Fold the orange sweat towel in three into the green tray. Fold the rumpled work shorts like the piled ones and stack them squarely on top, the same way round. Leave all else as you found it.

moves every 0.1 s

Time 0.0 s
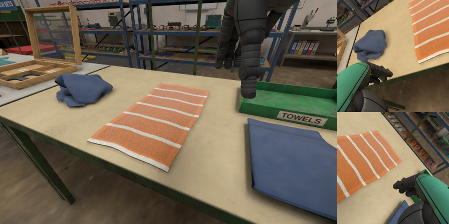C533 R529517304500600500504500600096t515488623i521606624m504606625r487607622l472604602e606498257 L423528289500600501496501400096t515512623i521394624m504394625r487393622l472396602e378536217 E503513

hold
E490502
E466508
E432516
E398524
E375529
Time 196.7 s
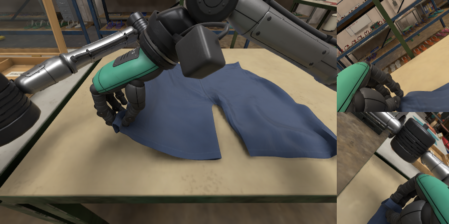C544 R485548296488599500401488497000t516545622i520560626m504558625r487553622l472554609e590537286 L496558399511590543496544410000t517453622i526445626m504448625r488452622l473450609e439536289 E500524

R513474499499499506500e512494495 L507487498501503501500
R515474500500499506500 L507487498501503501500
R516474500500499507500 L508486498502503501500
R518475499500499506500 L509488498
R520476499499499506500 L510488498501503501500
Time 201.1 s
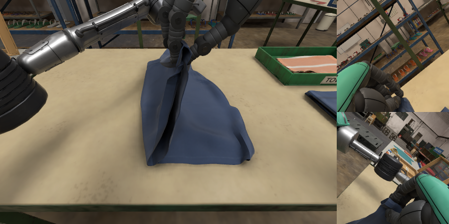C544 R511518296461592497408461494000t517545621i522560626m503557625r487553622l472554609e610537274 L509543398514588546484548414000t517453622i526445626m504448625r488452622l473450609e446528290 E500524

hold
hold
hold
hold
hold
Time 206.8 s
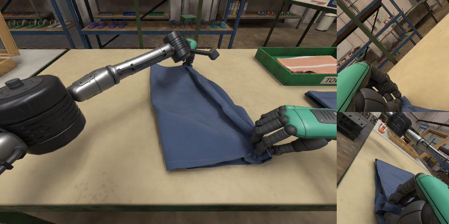C544 R558570294460591506410460514006t516538624i521559625m504559625r487559622l472561609e635523217 L524567397510588547473548416001t515460624i521444625m504443625r488444622l472443609e457539290 E500524

R501498501t499482501i500510500m500510500r500509500l500509500 L501497499t500517501i499488500m500489500r500492499l500492500
Rt500490500i500507500m500507500 Lt500511500i500491500m500491500r500491500
R500498500t500499500i500501500m500499500r500502500l500502500 L501498499t501500500i501500500m500501500r500497501l501497500
R502498500t500497500i500503500m500503500r500505500l500505500 L500498499t500502500i500498500m500498500r500495501l501494500e498496501
R503497500t500495500i500504500m500504500r500505500l500505500 L500497500t500505500i500495500m500495500r500493500l501492500
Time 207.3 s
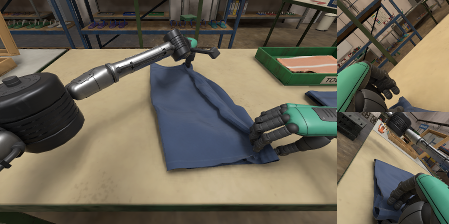C544 R558569294460591506410460515027t515526624i521568625m504568625r487569622l472571609e635523217 L525566397510588547473548416022t515472624i521435625m504435625r488434622l473433610e457538290 E500524

Rt500496500m500505500 L500497500
R502496500t500497500 L500496499t500502500i500499500m500499500r500499500l500499500
R507489500t500496500i500503500m500503500r500503500l500503500 L499487497t500503500i500497500m500497500r500497500l500497500
R512480501 L498477496m500498500r500498500
R512480502500502499500t500498500 L494474494499500500500t500503500m500497500r500497500l500496500
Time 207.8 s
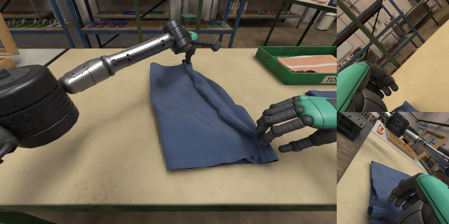C544 R562563295460592506410460515038t515520624i521573625m504573625r487574622l472576609e634522215 L524560396510588547473548416034t515478624i521428625m504428625r488428622l473426610e456535290 E500524

R509485502500503498500 L491478493498500501500t500502500i500498500m500498500r500498500
R507487503499505496500 L486478491496501501500t500502500
R507485504498507494500e499497496 L483476488495501500500t500502500i500498500m500498500r500498500l500499500
R507484506498508494500 L480476485495501500500
R507485506499508494500 L480481483495501501500
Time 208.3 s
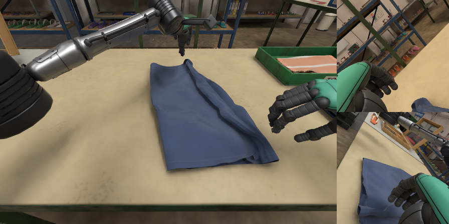C544 R566556297468595508409467525039t515520624i521573625m504573625r487574622l472576609e634520213 L517549390510591541472542414039t515480624i521426625m504426625r488425622l473424610e447531290 E500524

R506487508499507494500 L480487482494501501500e476491497
R504488509498508495500 L480492482493500501500e477492497
R503489511498508496500 L480495480493499501500e477494496
R503490513498508496500 L480497478493499502500
R502489515498508495500 L480494476494499502500
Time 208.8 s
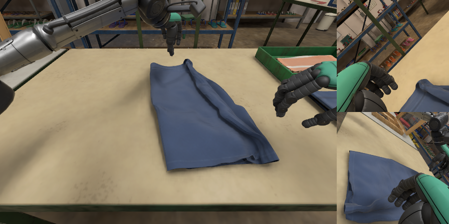C544 R569550303478597509411476538039t515520624i521573625m504573625r487574622l472576609e634520215 L507545379508595531472532410039t515480624i521426625m504426625r488425622l473424610e434527288 E500524

R501491515498508495500 L480496474493499502500
R501492517498508495500 L480498472493499502500
R501493518498508496500 L481498472493500501500
R500494516499507496500 L484499475494500501500
R500495512499505497500 L487499480495500501500
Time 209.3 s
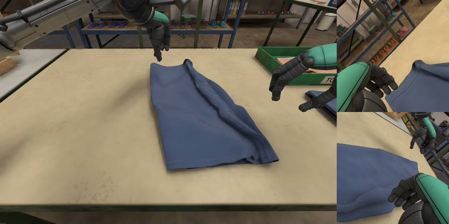C544 R569547311486599508415484551039t515520624i521573625m504573625r487574622l472576609e635532227 L498545365506598521472522407039t515480624i521426625m504426625r488425622l473424610e423527284 E500524

R500497507 L493499488
hold
hold
hold
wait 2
R499500499
